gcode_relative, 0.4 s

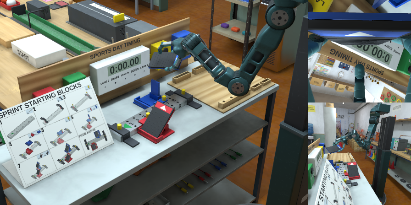R 558 147 255, 77 17 -61, -21 98 1, 88, tips 0 -62 152, 54 31 153, -28 16 150. Base. Camera -809 1355 1132, 65 -54 -53, -64 -77 0

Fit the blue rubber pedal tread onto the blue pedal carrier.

G91 G1 X11.7 Y22.9 Z-31.7 A-18.4 B18.1 C10.9 S72.8
M100 (index) 1.0 0.0 0.0
